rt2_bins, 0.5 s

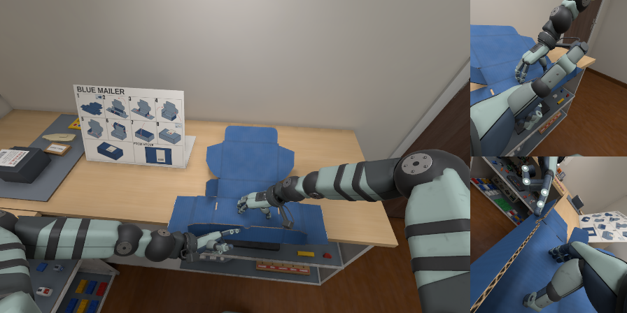R 474 -20 833, 1 2 -100, 13 99 2, 81, tips 13 -7 103, 18 89 104, 3 91 105, -11 90 102. L 314 45 873, -37 -67 -64, -92 34 17, 48, tips 103 -16 35, 19 -119 83, 5 -34 54, -8 -32 50. Base. Head 6 49. Camera 131 9 1511, 66 7 -75, 11 -99 0

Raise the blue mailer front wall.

0 128 128 128 128 128 128 0 128 128 128 128 128 128 129 127 128 128 128 128 101 161 108 128 86 108 103 128 128 128 131 130 131 128 128 128 128 128 128 128 128 128 128 128
